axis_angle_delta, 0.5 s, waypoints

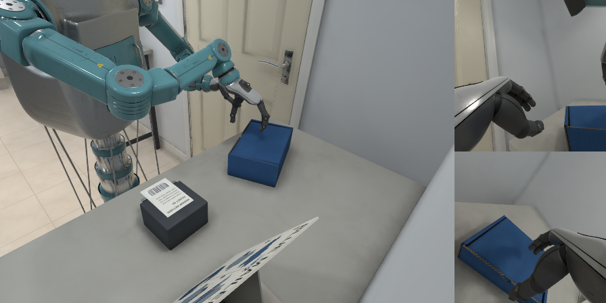R 546 13 135, 0 0 -100, 100 -9 0, 82, tips 15 -2 125, 21 95 125, 4 95 126. L 486 188 126, 78 -26 -57, -61 -51 -60, 32, tips 15 -24 124, 21 -70 125, 4 -71 126. Base. Camera 702 -726 555, -23 78 -58, 95 30 3

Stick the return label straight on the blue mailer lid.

right position: 0.0 0.3 0.0; rotation: -0.99 -0.07 0.11 0.2; gripper: 8.2; thumb: 0.0 0.0 0.0; index: 0.0 0.0 0.0; middle: 0.0 0.0 0.0
left position: 0.0 0.3 -0.1; rotation: -0.97 -0.21 -0.10 0.2; gripper: 3.2; thumb: 0.0 0.0 0.0; index: 0.0 0.0 0.0; middle: 0.0 -0.1 0.0
base: 1.0 10.7 -13.2
